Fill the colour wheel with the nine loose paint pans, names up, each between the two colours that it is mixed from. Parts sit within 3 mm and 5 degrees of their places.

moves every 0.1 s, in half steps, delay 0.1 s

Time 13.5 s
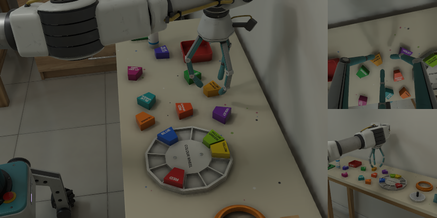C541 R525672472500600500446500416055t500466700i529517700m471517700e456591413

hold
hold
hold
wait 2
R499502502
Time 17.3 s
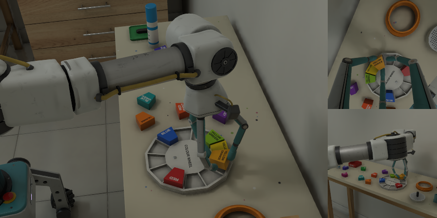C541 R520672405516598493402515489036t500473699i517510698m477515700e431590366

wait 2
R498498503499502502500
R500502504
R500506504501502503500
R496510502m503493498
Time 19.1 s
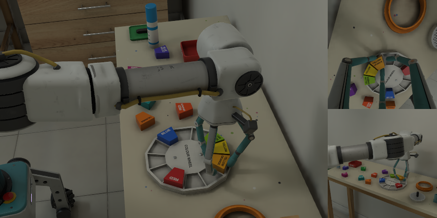C541 R520676406499600500400499491036t500473699i517510698m477514699e438593373

R497494501t500499500m499500500
Ri501501500m499500500
R496490502t500498500i502501500m498501500
R496478502t500498500i503502500m498501500
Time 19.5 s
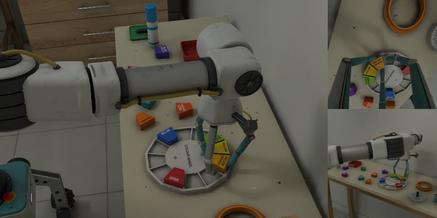C541 R520676406499600500400499491038t500472699i517510698m476514699e438593373

R498462503t500497500i503502500m498501500
R497452510500504500500t500496500i509505501m496502500
R495448520500510500500i509505501m497501500
R494458552500526500500m498501500
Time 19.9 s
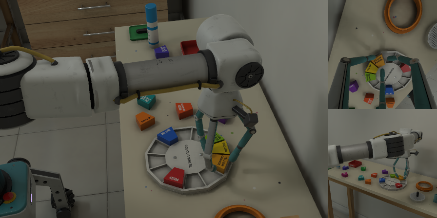C541 R520671406499600500400499492046t500468699i522513698m473516699e437591373

R492466587500544500500
R489480629498564499500e533484551
R486490655498578499500e542480568
R484496670498586499500
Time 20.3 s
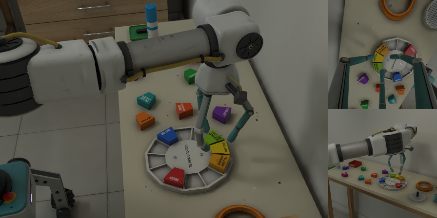C541 R519666419499600500401499514054t500467699i528517699m471517699e440588377

R484496675500590500500i501500500
R483500676501590498500
R483502676501590498500
R484508677501590498500
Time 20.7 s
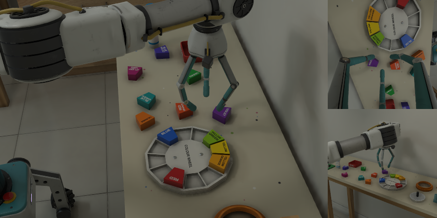C541 R517665449499600500421500562054t500467699i529517699m471517699e448585392

R485512673501590498500
R486520662501584498500
R487524644501576498500e523512614
R490526607501556498500e516514590
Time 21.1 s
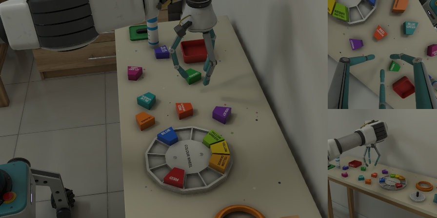C541 R515668479500600499464501593054t500467699i529517699m471517699e455585413

R493524569501538498500
R495520534
R497512514
R496506502
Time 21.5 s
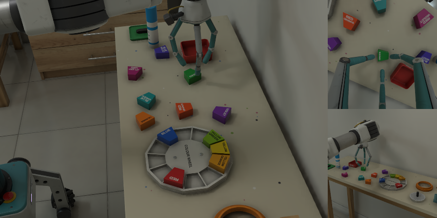C541 R514673494500600499490501600054t500467699i529517699m471517699e457586425

R497500501
hold
hold
hold
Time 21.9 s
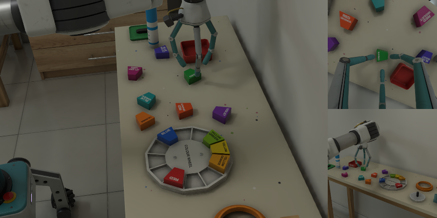C541 R514674494501600500491500600054t500467699i529517699m471517699e457587425

R497504501500502500500
R498510499
R498516499
R498518499502500501500
R497516501
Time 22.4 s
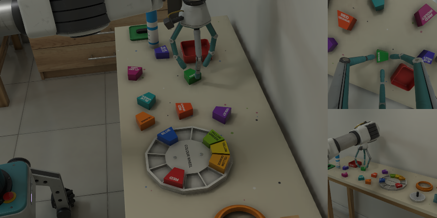C541 R514676494500600500492500600054t500467699i529517699m471517699e457588425

R497512501t500502500i498499500m502499500
Rt500508500i493496500m507496500
Rt500501500i499500500m501499500
Rt500504499i495497499m506497499
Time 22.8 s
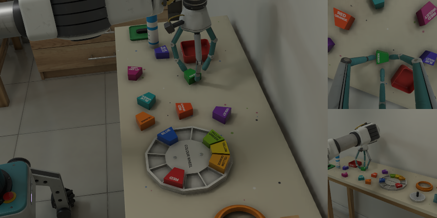C541 R514678494500600501491499600045t500472699i525514699m475514699e457590425

Rt500504499i495497499m505497499
hold
R497494501
R497478501t500504500i496496500m502499500
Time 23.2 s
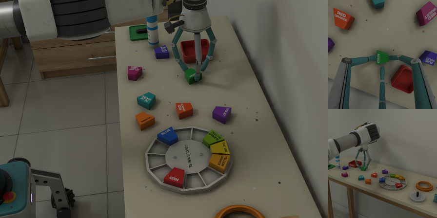C541 R514678494500600501491499600039t500473699i523515699m480512698e457590425

R496460500
R496444495498494499500i496495499
R495442488498484499500
R495450468497460498500
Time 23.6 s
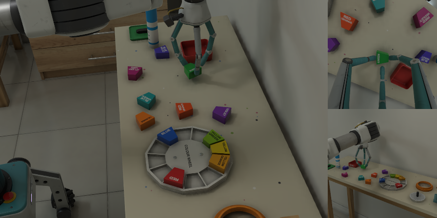C541 R514672493500600500490500599038t500473699i523515700m481511698e457587425

R491462442495432497500
R489476411494402494500
R485486388494380490500
R482494373497366489500e465498367
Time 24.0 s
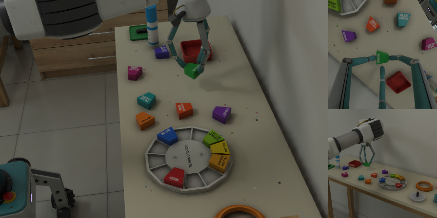C541 R513666482503600498449503586038t500473699i523515699m481511698e455583416

R482494366497360489500
R480496360499358490500
R482498357501360489500
R486504359505364491500
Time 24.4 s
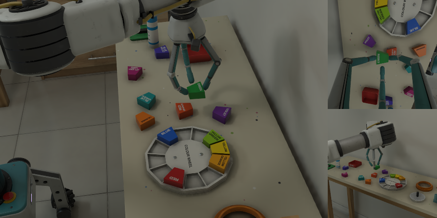C541 R511665459510599503402509520038t500473699i523515699m481511698e447583391

R491510366507374492500
R492518392506398494500i497494499e446536421
R496520422505426496500
R496522459502456497500
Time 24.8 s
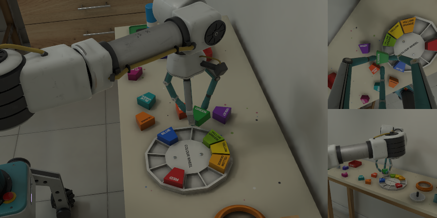C541 R509668437508599514413514453038t500473699i523514699m481511698e436590371

R498520483
R499516497
R497510501
hold
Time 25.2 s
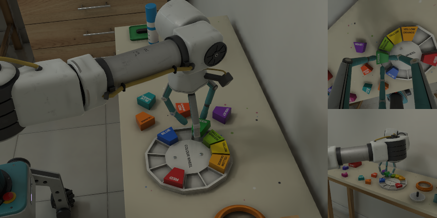C541 R509672433507598516421515441038t500473699i523514700m481511698e433592367

R496500502
hold
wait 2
R499498502500498500500
R499502502499498502500
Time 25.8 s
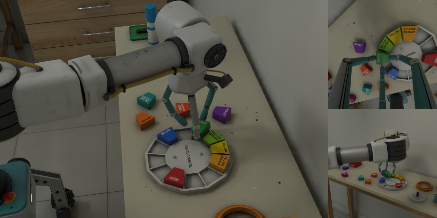C541 R509672434507598516420515441038t500473699i523514700m481511698e433593367

R499506502
R498510499
R496508495
hold
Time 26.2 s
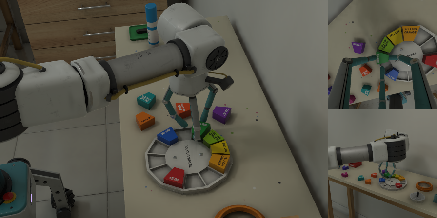C541 R509674433506599515421514441038t500473699i523514700m481511698e434593368

R496502500494498503500
R500504504485498506500
R503504511476500510500
R504504514473500510500
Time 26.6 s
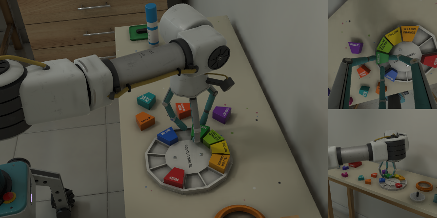C541 R509675433504599511421510439038t500473699i523514700m481511698e435593369

R500502512479500509500
R499500506
hold
hold
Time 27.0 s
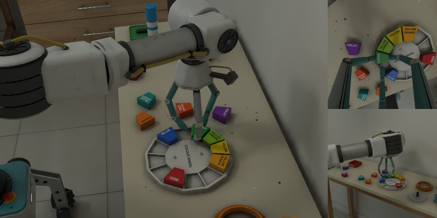C541 R509676433499600500421499439038t500473699i523514700m481511698e441591377

hold
Rt500503500i497496499
Rt500501500i499499500
R496494502t500499500i501500500
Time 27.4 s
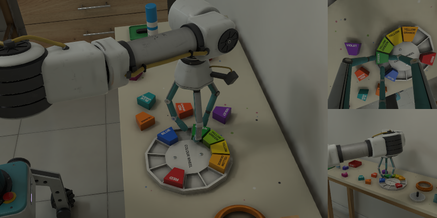C541 R509676433499600500421499439038t500473700i523514700m481511698e441591377

R496492502i501501500m499501500
R497478501t500498500i502501500m498501500
R498466503t500498500i502501500m497502500
R495456513t500494500i505502500m493504501
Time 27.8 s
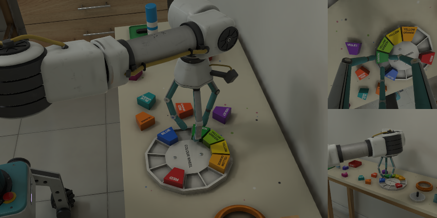C541 R509674433499600500421499439042t500471700i525515700m480512698e441591377

R492460530500498500500t500496500i504502500m492504501
R484476565501494498500m493504501
R480496592501490498500e526494543
R477514597499488497500e527498545
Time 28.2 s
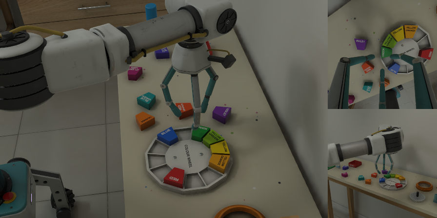C541 R508669440500600500422500437054t500466700i529517700m472516700e441588379

R482520580498490499500e525504542
R487520548e514506524
R493516521e507510511
R497508505
